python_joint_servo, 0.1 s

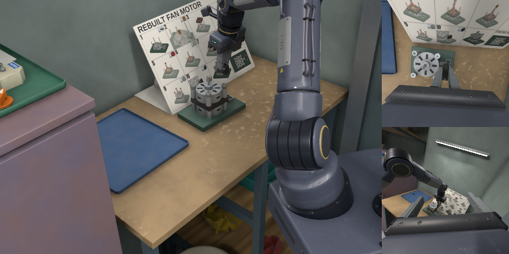R joints 11 -26 5 119 71 61 62, 349 -122 489, 55 83 -7, 78 -48 39, 110. L joints -39 50 -55 78 17 54 21, 594 195 159, 21 9 -97, 50 -87 3, 14. Torso joints 570. Base. Camera -668 588 857, 80 -18 -58, -25 -97 -5
right.servo_j([0.187, -0.449, 0.082, 2.082, 1.231, 1.073, 1.089])
right.gripper.move(0.110)
left.servo_j([-0.675, 0.881, -0.952, 1.365, 0.303, 0.943, 0.360])
left.gripper.move(0.014)
torso.move(0.570)
base.move(0.000, 0.000, 0.000)

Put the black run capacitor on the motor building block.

right.servo_j([0.187, -0.450, 0.081, 2.083, 1.231, 1.074, 1.089])
left.servo_j([-0.607, 0.981, -0.885, 1.309, 0.328, 0.937, 0.354])
left.gripper.move(0.009)
